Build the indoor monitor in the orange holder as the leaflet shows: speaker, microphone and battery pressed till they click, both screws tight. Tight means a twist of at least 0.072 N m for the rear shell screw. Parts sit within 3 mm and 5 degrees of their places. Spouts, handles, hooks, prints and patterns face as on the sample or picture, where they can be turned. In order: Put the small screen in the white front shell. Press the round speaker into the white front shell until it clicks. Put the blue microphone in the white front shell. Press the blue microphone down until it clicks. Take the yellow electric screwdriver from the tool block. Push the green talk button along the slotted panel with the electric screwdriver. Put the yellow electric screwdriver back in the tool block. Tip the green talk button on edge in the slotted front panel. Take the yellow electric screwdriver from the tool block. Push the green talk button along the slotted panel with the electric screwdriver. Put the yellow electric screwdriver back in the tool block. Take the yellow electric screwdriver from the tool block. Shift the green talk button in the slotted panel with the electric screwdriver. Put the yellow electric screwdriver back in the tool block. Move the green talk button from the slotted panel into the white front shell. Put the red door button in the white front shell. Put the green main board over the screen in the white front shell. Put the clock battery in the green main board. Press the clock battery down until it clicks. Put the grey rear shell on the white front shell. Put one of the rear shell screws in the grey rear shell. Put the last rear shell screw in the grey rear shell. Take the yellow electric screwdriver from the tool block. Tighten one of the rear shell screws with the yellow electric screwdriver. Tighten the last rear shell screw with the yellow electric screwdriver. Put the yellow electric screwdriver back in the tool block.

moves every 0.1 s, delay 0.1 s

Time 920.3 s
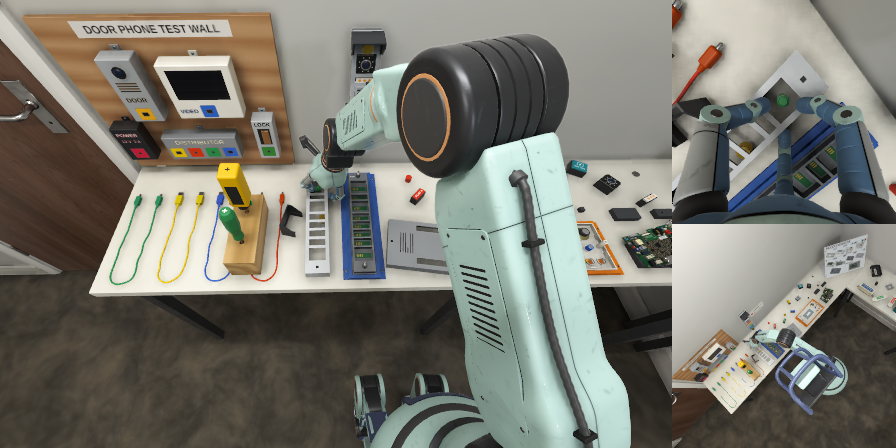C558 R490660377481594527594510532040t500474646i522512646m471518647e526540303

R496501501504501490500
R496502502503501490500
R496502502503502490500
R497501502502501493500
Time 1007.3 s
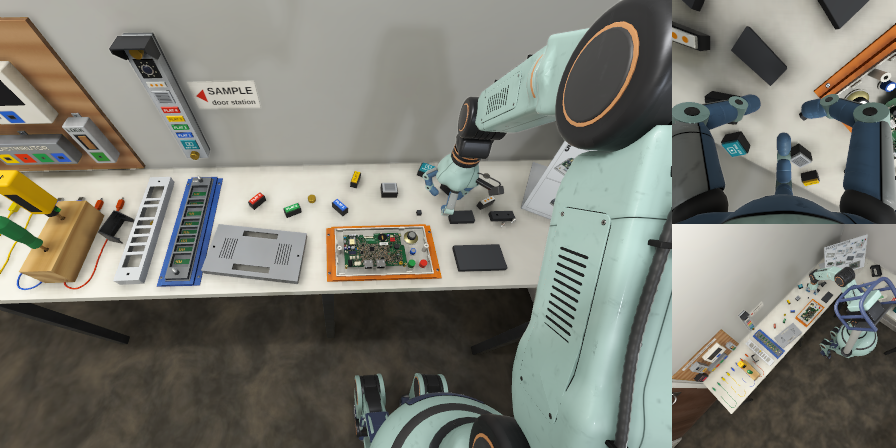C558 R573654363502600499405501470041t500466636i523513633m477513633e560533300

R544500533502496500500t500507497i497498500
R543500533502496499500t500506499
R542500532502496499500t500495502i499499499m501499499
R543500532503496499500t500504500i499500500m500499500
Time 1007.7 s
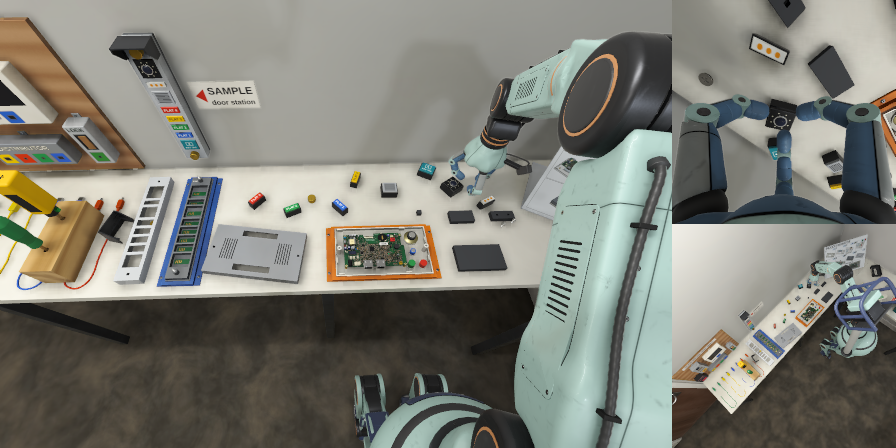C558 R592654378502600501407502464033t500473633i520511633m480512632e569544307

R543501532503496499500
R541504530502496499500m500500501
R531514523t500502499
R520522516502499499500
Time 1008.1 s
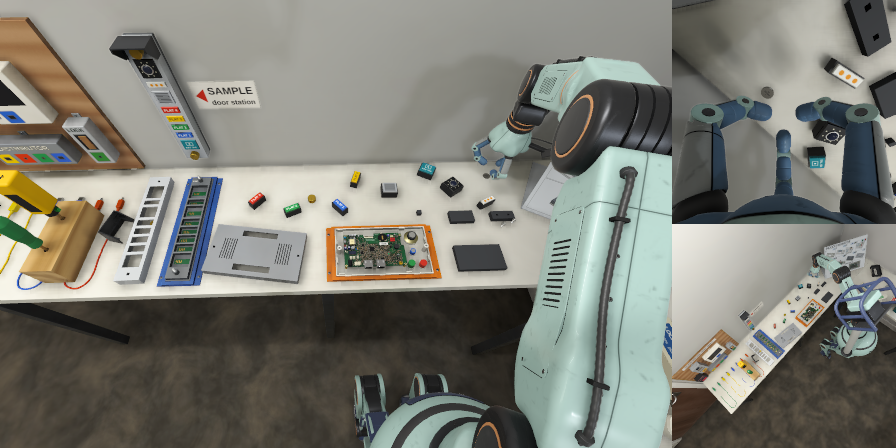C558 R609657390502600503409503460030t500477633i520511633m480511633e578560313

R509521508
R503515503
R500507501
hold
